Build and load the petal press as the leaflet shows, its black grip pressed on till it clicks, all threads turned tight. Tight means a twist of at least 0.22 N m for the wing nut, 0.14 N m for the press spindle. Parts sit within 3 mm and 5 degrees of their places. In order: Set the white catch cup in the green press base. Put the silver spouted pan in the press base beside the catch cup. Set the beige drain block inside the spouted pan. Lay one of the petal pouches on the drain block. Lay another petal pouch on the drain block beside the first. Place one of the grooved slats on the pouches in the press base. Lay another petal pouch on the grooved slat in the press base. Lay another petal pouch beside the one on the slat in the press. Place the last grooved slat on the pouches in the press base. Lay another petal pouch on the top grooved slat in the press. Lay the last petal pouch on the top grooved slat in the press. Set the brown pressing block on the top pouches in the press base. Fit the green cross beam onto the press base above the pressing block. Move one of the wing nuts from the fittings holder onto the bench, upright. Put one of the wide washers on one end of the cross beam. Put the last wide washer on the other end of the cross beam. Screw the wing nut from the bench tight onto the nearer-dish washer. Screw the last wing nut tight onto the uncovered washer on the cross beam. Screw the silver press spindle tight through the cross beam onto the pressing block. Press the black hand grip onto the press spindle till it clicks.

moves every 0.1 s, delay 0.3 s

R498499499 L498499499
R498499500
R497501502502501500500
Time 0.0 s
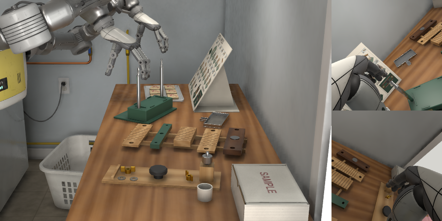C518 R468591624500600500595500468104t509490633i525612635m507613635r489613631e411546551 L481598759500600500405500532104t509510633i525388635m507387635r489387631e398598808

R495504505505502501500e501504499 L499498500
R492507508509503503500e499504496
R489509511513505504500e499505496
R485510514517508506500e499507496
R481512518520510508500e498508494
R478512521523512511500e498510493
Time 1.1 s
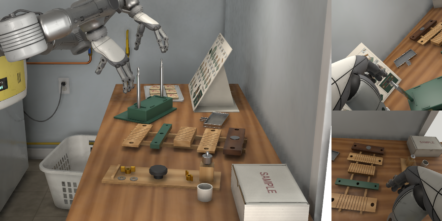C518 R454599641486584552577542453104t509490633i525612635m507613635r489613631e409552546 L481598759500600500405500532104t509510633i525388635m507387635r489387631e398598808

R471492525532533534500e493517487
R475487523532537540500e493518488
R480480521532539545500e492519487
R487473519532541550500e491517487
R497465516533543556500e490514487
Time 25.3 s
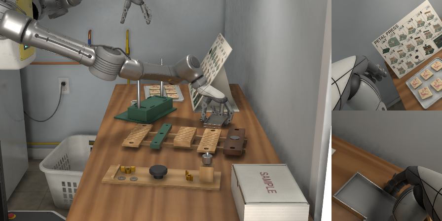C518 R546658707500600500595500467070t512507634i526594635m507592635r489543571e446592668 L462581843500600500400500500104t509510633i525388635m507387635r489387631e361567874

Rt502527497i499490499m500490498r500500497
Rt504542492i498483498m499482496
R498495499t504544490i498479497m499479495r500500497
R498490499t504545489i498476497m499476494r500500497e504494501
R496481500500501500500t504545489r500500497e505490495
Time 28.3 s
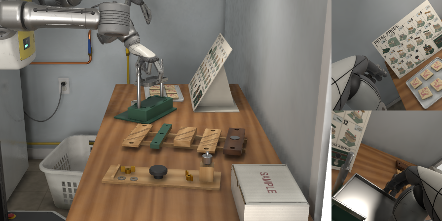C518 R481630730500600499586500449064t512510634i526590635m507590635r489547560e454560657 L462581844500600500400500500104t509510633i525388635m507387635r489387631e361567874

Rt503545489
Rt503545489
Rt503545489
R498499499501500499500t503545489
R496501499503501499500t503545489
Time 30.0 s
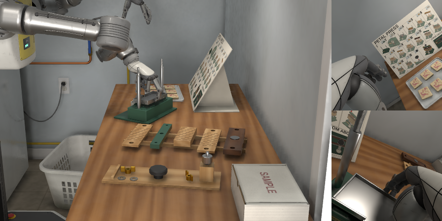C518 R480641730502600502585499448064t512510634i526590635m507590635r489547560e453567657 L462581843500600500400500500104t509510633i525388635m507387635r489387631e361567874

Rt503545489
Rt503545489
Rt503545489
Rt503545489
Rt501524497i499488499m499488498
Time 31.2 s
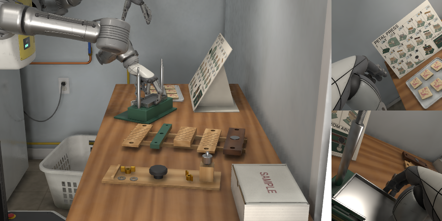C518 R480643730502600502585499448069t512508634i526592636m508592635r489547560e453568657 L462581843500600500400500500104t509510633i525388635m507387635r489387631e361567874

R500482499t499494500i500508500m499508500
R502474498t500498500i499504500m499504500r500499506e502483498
R508472494500499500500t500501500i499500500m499500500r500499506e502480494
R518477488499498500500m500498500e501482488
R528486478499497500500t500501500i500498500r500499503e499486479
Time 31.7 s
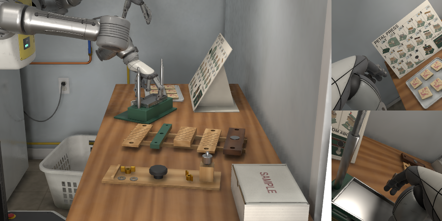C518 R480638730502600502585499448084t511501634i526600636m507601635r489545565e454566656 L462581844500600500400500500104t509510633i525388635m507387635r489387631e361567874

R536494467500496500500i500499500e498490472
R537500456500494500500e495491462
R531503446500493500500r500500501
R525501440500492500500
R519503438500492500500e484495448
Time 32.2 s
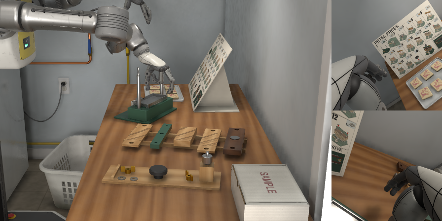C518 R495631717502600501588499453080t511503634i526599636m507599635r489544571e453557643 L462582843500600500400500500104t509510633i525388635m507387635r489387631e361568874

R517502437500493500500e482492451
R516502437499493500500
R516503437499493500500
R516503437500492500500e476495458
R515505440500493500500e478496464
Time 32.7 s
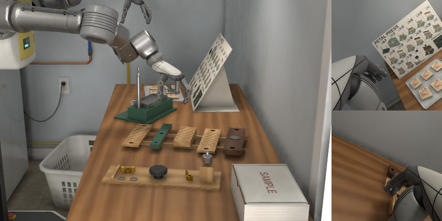C518 R505632689501600501593500464080t511503634i526599636m507599635r489544572e447554622 L462581843500600500400500500104t509510633i525388635m507387635r489387631e361567874

R514508444500493500500e480498470
R510513458500495500500
R505518476
R502515492
R499508499
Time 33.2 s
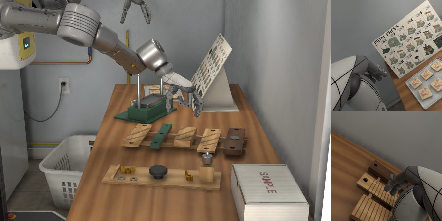C518 R513636658500600500597500478080t511503634i525599636m507599635r489544572e434552600 L462581843500600500400500500104t509510633i525388635m507387635r489387631e361567874

R499501500
hold
hold
R500505498t501504500i500497500m500497500
R500512498t501506500i500496500m500495500
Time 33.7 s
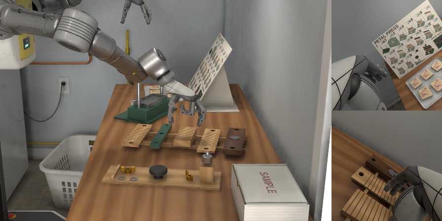C518 R514641656500600500598500478080t511503634i525599636m507599635r489544572e433555600 L462581844500600500400500500104t509510633i525388635m507387635r489387631e361567874

R499521499t501506500i500496500m500495500
R499524500t500501500i500501500m500499500
R499521499t500508500i500497500m500496499r500500499
R499513499t500501500i500499500m500498500r500499500
Rt500503500
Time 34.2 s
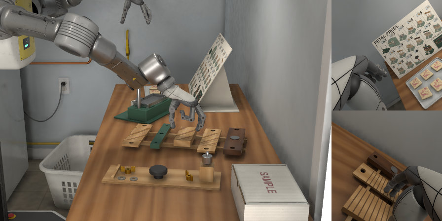C518 R514648656500600500598500478070t512508634i525595636m507594635r489544572e434560601 L462581843500600500400500500104t509510633i525388635m507387635r489387631e361567874

R499501499t500498500i500499500
R499499499t500498500
Rr500501500
Rt500502500i500499500m500498500
Rt501506500i500496500m500495500
Ri500496500m500495500
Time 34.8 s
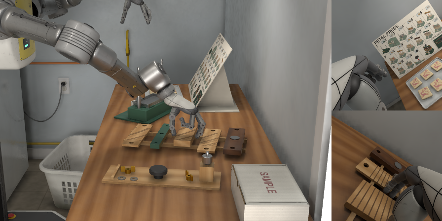C518 R514652656500600500598500478067t512510634i525593636m507592635r489543572e434563601 L462581843500600500400500500104t509510633i525388635m507387635r489387631e361567874

Rt501505500i500495500m500495500
Rt501504500i500495500m500495500
Rt500499500i500495500m500499500
Rt500501500i500500499
Rt501510500i500497500m500496499r500500498
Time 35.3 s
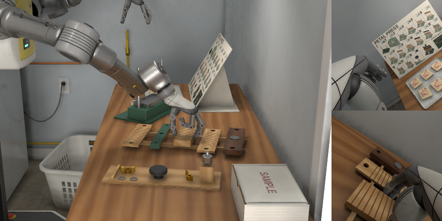C518 R514652656500600500598500478056t513515634i525587636m507587636r489544572e434563601 L462581843500600500400500500104t509510633i525388635m507387635r489387631e361567874

Rt502520498i499493500m500491498r500500497
Rt502524496i499489499m500488497r500500497
R499499499t501522496r500500497e503497503
R499494499t502523495i499487498m499486497r500500497
R499487500t502523495r500500497
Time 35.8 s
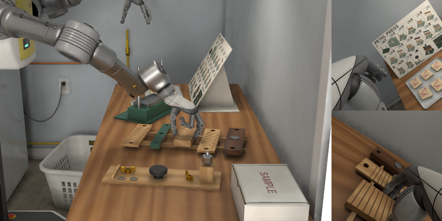C518 R514652656500600500598500478053t513517634i525586636m507586635r489544569e434563601 L462581843500600500400500500104t509510633i525388635m507387635r489387631e361567874

R498478504t502524495r500500497
R496472512t502524495r500501497
R492471528t502524495r500501497
R489474544500501500500t502524495r500501497e517487522
R487479555500502500500t502524495r500501498
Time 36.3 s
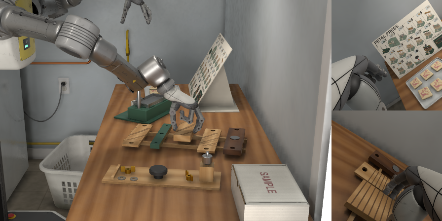C518 R514644658500600500597500478053t513517634i525585635m507585635r489544564e434558601 L462581843500600500400500500104t509510633i525388635m507387635r489387631e361567874

R487483559499502500500t501524495
R486485560t501524495r500501499e523498540
R485486560500501501500t501524495e522497543 Le502498500
R485485559500502500500t501524495e521498546
R484486559500502500500t501524495e519500547
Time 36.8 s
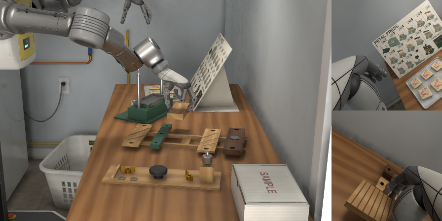C518 R508634685500600500597499475053t513517634i525585635m507585635r489546561e443554615 L462581844500600500400500500104t509510633i525388635m507387635r489387631e361567874

R484484559500503500500t501524495e517498550
R481486557500504501500t501524495e514499551
R476482553500506500500t501524495e512495550
R470484547501509500500t501524495e509496547
R465487536501512500500t501524495
